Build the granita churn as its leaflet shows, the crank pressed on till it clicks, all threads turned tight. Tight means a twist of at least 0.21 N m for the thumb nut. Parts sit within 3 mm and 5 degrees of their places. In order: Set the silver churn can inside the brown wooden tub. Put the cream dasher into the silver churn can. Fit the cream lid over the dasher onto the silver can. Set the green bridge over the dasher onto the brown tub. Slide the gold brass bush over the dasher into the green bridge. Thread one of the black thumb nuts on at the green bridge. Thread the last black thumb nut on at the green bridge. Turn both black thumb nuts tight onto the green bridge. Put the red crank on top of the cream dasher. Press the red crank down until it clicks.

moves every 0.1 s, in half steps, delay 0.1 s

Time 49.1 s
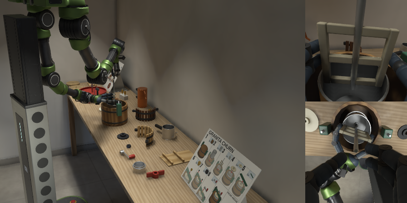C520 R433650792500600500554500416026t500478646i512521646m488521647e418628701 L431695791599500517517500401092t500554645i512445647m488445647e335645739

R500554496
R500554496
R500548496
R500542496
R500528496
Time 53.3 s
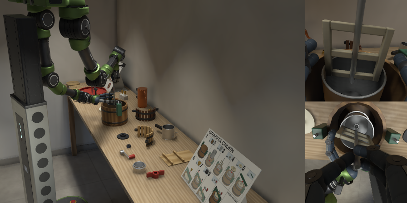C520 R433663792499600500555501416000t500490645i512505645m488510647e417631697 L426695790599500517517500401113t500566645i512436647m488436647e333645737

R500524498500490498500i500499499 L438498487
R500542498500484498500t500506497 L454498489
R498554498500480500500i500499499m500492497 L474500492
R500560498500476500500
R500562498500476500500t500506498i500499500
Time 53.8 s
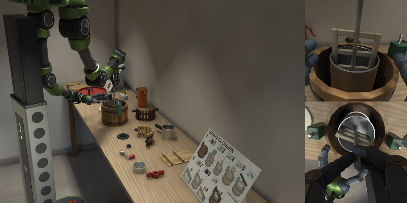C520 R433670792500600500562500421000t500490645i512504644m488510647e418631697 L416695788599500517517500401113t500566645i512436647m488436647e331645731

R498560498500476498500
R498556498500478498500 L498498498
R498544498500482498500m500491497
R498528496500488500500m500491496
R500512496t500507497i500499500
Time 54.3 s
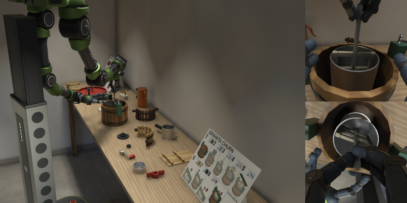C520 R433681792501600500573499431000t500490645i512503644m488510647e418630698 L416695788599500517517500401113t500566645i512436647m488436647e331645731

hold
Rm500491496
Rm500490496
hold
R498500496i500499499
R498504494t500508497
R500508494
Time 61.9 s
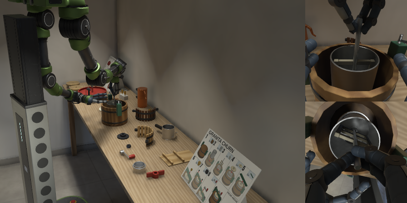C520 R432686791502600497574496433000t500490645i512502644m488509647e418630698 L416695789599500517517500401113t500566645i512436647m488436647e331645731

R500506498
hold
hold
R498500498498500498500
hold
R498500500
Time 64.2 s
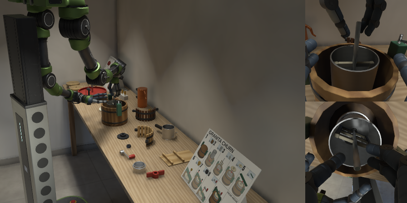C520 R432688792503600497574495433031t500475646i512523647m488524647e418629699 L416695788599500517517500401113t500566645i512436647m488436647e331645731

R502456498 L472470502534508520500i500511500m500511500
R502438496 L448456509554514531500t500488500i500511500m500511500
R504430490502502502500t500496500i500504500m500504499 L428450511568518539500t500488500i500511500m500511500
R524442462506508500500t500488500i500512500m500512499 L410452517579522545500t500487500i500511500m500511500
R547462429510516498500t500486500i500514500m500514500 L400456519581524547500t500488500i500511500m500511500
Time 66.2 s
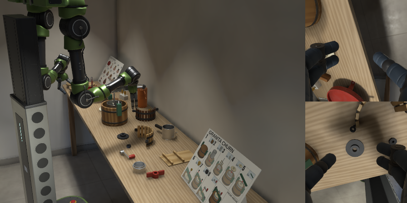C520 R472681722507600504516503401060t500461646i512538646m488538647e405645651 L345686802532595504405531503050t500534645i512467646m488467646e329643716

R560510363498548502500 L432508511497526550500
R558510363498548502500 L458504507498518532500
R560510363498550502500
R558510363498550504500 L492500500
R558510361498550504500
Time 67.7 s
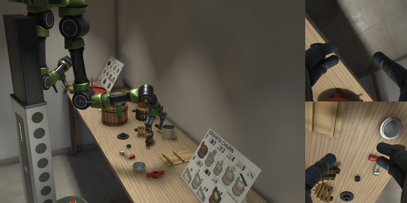C520 R506687643500600501429501429060t500461646i512538646m488538647e410645648 L332687805500600500402500520050t500534645i512467646m488467646e328643719

R502500488
hold
hold
hold
hold
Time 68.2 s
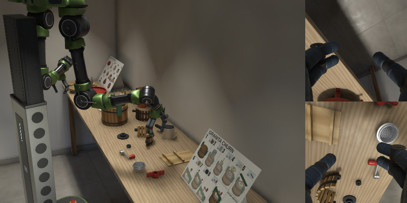C520 R507688639500600500426500432060t500461646i512538646m488538647e412644647 L332687805500600500402500520050t500534645i512467646m488467646e328643719

hold
R496498500
R496498502 L496502500
hold
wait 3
B500498499
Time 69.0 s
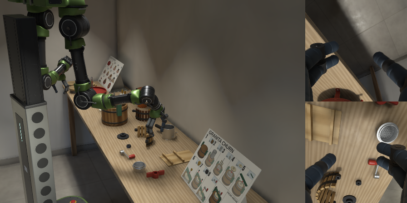C520 R507688639500600500426500432060t500461646i512538646m488538647e411644647 L331688805500600500402500520050t500534645i512467646m488467646e328643718

B498492497
B496484494
B494475491
B492467488
B489460485
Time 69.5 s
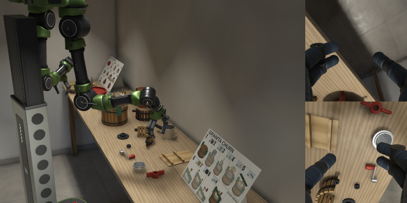C520 R509687630500600500425500434060t500461646i512538646m488538647e413644641 L337688799500600500402500522050t500534645i512467646m488467646e331643713

B488454482
B487448480
B485443478
B484440477
B483437476
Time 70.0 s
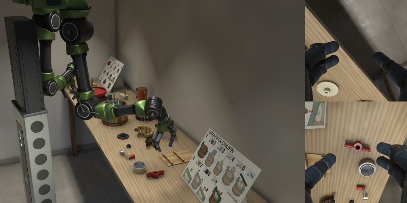C520 R517687592500600500420500439060t500461646i512538646m488538647e421644612 L357688774500600500404500529050t500534645i512467646m488467646e345643690

B483436475
B483435475
B483436475
B484438476
B485442477
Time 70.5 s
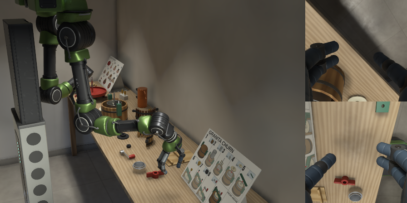C520 R523688544500600500415500447060t500461646i512538646m488538647e429644574 L380687739500600500407500538050t500534645i512467646m488467646e360643658

B486446479
B487451481
B489457484
B491464486
B492471489
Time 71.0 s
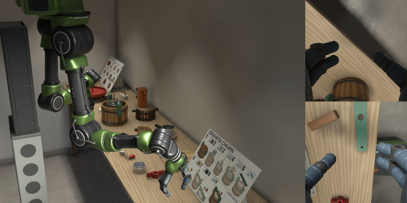C520 R524688507500600500412500453060t500461646i512538646m488538647e433644542 L396687712500600500410500544050t500534645i512467646m488467646e370643632

B494479492
B497487495
hold
hold
hold
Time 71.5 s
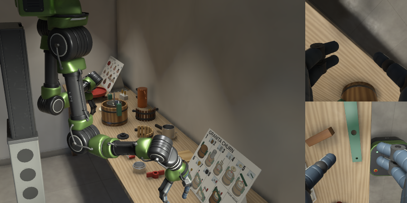C520 R524688496500600500411500455060t500461646i512538646m488538647e433644530 L400687704500600500411500546050t500534645i512467646m488467646e373644622

hold
hold
hold
R498528498
R498556504
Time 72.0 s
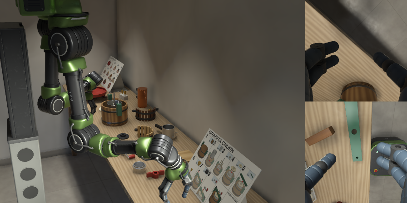C520 R524688497500600500411500455060t500461646i512538646m488538647e434644531 L400688704500600500411500546050t500534645i512467646m488467646e373643622

R498590508
R500610510
R500622508
R500624508500498498500
R498608506
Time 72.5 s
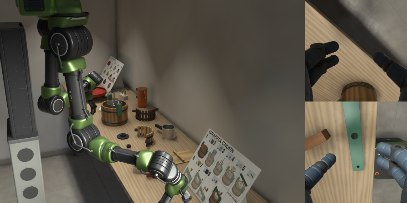C520 R524707498499600500411500455060t500461646i512538646m488538647e433645531 L400688704500600500411500546050t500534645i512467646m488467646e373643622

R498588506
R498554502
R498528502
hold
hold
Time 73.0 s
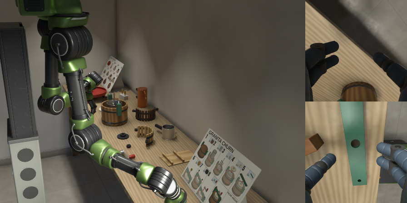C520 R524721499500600500411500454060t500461646i512538646m488538647e435644530 L400688704500600500411500546050t500534645i512467646m488467646e373643622

hold
R498522502
R498546504
R498566504498500500500
R498570504
R498562502
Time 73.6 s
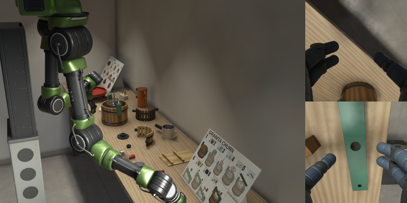C520 R524727499500600500411500454060t500461646i512538646m488538647e436644529 L400688704500600500411500546050t500534645i512467646m488467646e373643622

R496548500500500500500
R498530500
hold
hold
R496500500t500504500i500496500m500496500
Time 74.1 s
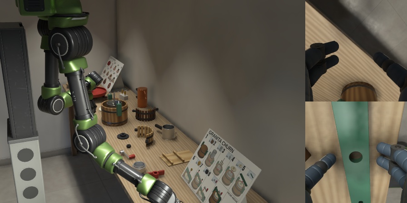C520 R524736499500600500411500454060t500461646i512538646m488538647e439644528 L400688704500600500411500546050t500534645i512467646m488467646e373643622

Rt500505500i500495500m500495500
Rt500505500m500495500
Rt500505500i500495500m500495500
Rt500505500i500495500m500495500
Rt500505500i500495500m500495500
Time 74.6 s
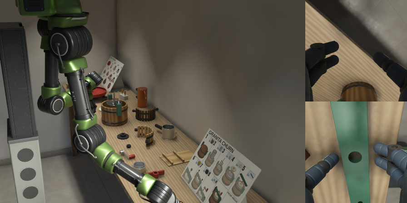C520 R524736499500600500411500454051t500466646i512533646m488535647e439644528 L400688704500600500411500546050t500534645i512467646m488467646e373643622

Rt500505500i500495500m500495500
Rt500505500i500495500m500495500
Rt500505500i500495500m500495500
Rt500500499i500495500m500494500
Ri500500501m500495500
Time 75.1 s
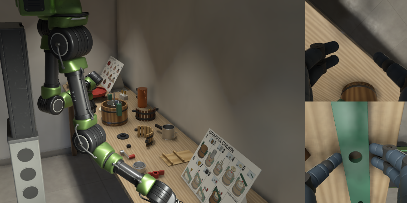C520 R524736500500600500411500454039t500471646i512526647m488529647e439644528 L400688704500600500411500546050t500534645i512467646m488467646e373643622

Rt500499500i500501500m500495500
Ri500501500m500494500
Ri500499500m500499500
Rt500508498i500492498m500494498
Rt500517495i500486496m500488496
Rt500522492i500483494m500483494
hold
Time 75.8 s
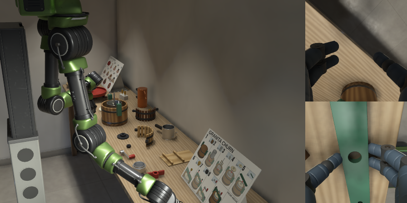C520 R524736499500600500411500454035t500472645i512524646m488524646e439644528 L400688704500600500411500546050t500534645i512467646m488467646e373643622

Rt500521493i500483495m500483495
hold
hold
R500468500 L514494508500506500500
R498436498498498500500 L534488518502514498500
R498400494492492498500 L556480531502524498500
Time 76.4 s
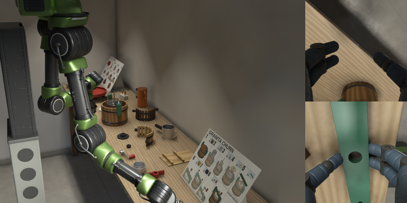C520 R524735500500600500411500454034t500473645i512524646m488524646e439644528 L401687705500600500412500547050t500534645i512467646m488467646e373644622

R496376494488484498500 L570474539502530496500
R500362498482468498500 L581470543502532498500
R508356504476450500500 L585468545502532498500
R522360518470428504500 L589468545500532498500
R536366530468410508500 L591468543500532498500
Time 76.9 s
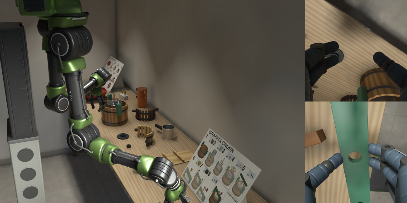C520 R525710499502599489421495438034t500473645i512524646m488524646e433645531 L416682712501600501423500564050t500534645i512467646m488467646e378645632

R555382543468394510500 L591468543500530498500
R567402553468384510500 L591466541500530500500
R581426559468378510500 L587468541500528500500
R589448563468376508500 L582468539500528502500
R593470565470376504500 L568474533500522502500
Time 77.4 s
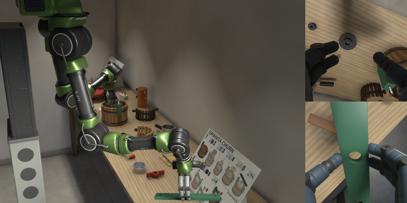C520 R537690507511595470484472405034t500473645i512524646m488524646e443643530 L434676721501600501438500578050t500534645i512467646m488467646e388644644

R593488567472374502500 L554478525498518502500
R587500569474374500500 L532486514
R581508571476374498500
R569512571478374496500
R557512571480372496500 L498498500
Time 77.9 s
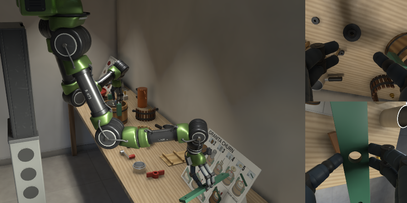C520 R556689520537589473559455432034t500473645i512524646m488524646e459639531 L443673725500600500446500584050t500534645i512467646m488467646e395643651

R541506570482372496500
R527500566482372498500
R509494562482372500500
R493490560480372502500
R475486558478374504500
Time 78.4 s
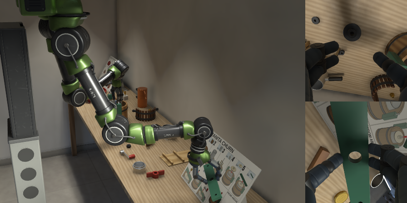C520 R564690534550587502586450507034t500473645i512524646m488524646e464637535 L443673725500600500446500584050t500534645i512467646m488467646e395643651

R461482556476374506500
R447480557474374510500
R437476559472374512500
R431474563468376512500
R425472569464378512500
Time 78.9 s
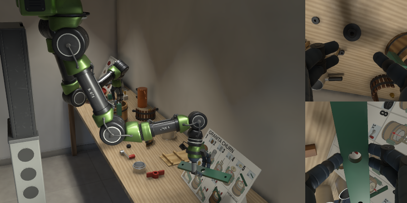C520 R555687546533591524549462578034t500473645i512524646m488524646e460638538 L443673725500600500446500584050t500534645i512467646m488467646e395643651

R421468575462378510500
R417466581460378510500
R417466583458378511500
R419468579458382511500
R431474565464398508500
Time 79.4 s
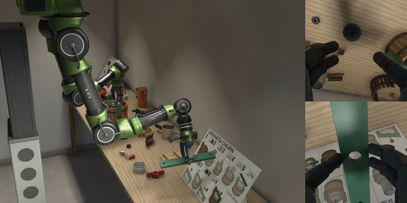C520 R539682562507599515473488596034t500473645i512524646m488524646e451641543 L443673725500600500446500584050t500534645i512467646m488467646e395643651

R447480549470418506500
R466486528482448504500
hold
hold
R496498500
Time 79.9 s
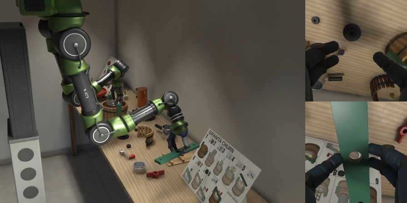C520 R531679570500600500434500575034t500473645i512524646m488524646e444643545 L443673725500600500446500584050t500534645i512467646m488467646e395643651

hold
R498498498500500500500
B500501500
B501504500
B501510500
B502518500
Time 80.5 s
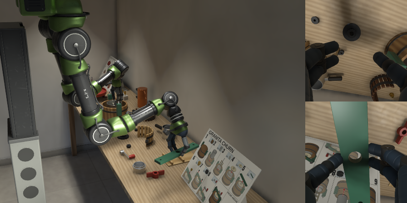C520 R531679570500600500434500575034t500473645i512524646m488524646e444643545 L443672725500600500446500584050t500534645i512467646m488467646e395643652

B503526500
R494494508 B505533500
B506539501
B506545501
B507550501
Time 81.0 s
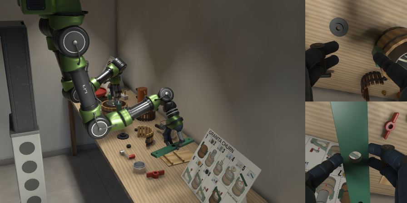C520 R526679587500600500434500575034t500473645i512524646m488524646e440643559 L438673742500600500446500584050t500534645i512467646m488467646e391643666

B507555500
B508558500
B508562500
B509564501
B509566501
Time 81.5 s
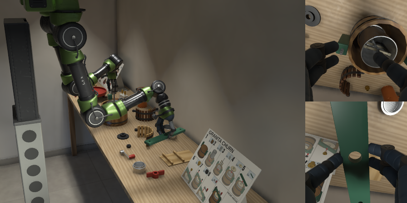C520 R517679617500600500434500575034t500473645i512524646m488524646e432643588 L430672772500600500446500584050t500534645i512467646m488467646e383643694

B509567501
B509567501
B509566501
B508563500
B508561500
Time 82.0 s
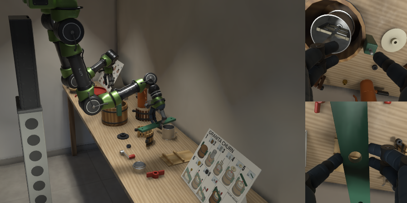C520 R507679652500600500433500575034t500473645i512524646m488524646e422643623 L419673807500600499445500584050t500534645i512467646m488467646e372643729

B508557500
B507553501
B506548501
B506543501
B505536500
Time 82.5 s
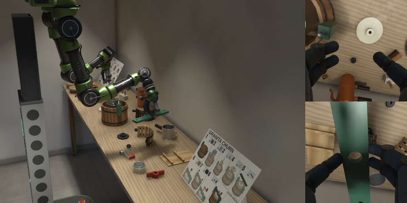C520 R499679681500600500433500575034t500473645i512524646m488524646e413643652 L410673835500600499445500584050t500534645i512467646m488467646e364643758

B504529500
B503522500
B502515500
B501508500
hold
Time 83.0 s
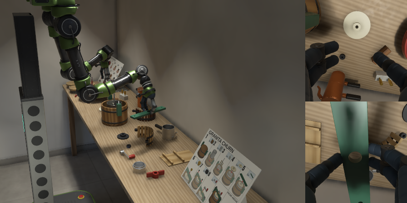C520 R495679693500600500433500575034t500473645i512524646m488524646e409643666 L407673847500600499445500584050t500534645i512467646m488467646e360643772

hold
hold
hold
hold
L498504502
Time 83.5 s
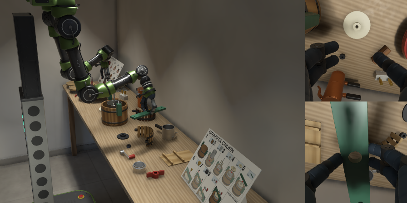C520 R495679692500600500433500575034t500473645i512524646m488524646e409643667 L407673847500600500445500584050t500534645i512467646m488467646e359643773

L498528500
L498556500
L498590500
L498612502
L498628502
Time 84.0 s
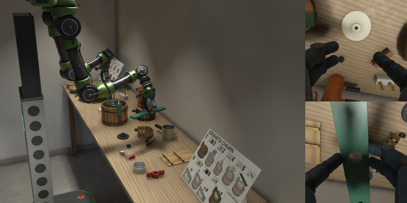C520 R495679693500600500433500575034t500473645i512524646m488524646e409643667 L407682847500600499445500584050t500534645i512467646m488467646e358643772

L498634502
L498634504
L498630504
L498612502
L498588500
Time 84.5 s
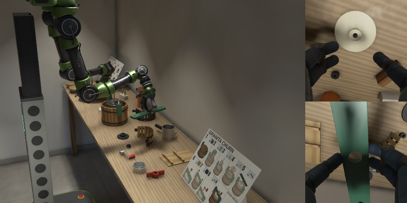C520 R495679693500600500433500575034t500473645i512524646m488524646e409643667 L407708849499600499445500584050t500534645i512467646m488467646e358643771

L498556498
hold
hold
hold
hold
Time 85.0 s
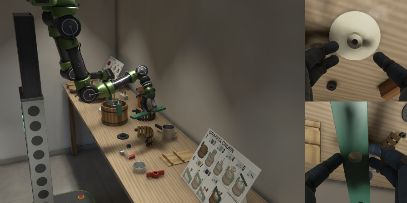C520 R495679693500600500433500575034t500473645i512524646m488524646e409643667 L407718849500600500445500584050t500534645i512467646m488467646e359643772

hold
hold
L500498500
L500496500
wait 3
L498522496
L500548496502500500500
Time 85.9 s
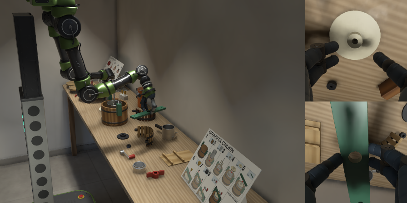C520 R495679693500600500433500575034t500473645i512524646m488524646e409643667 L407718849500600500445500584050t500534645i512467646m488467646e359643772

L500568494
L500572496
L498562496
L498548498
L498530498
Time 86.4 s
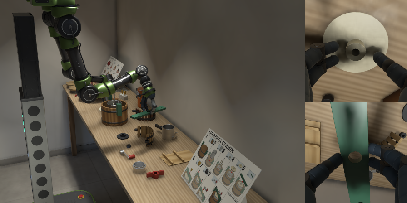C520 R495679693500600500433500575034t500473645i512524646m488524646e409643667 L407730848500600500445500584050t500534645i512467646m488467646e361642775

hold
L498504498500500498500
Lt500497500i500504500m500504500
Lt500496500
Li500505500m500505500
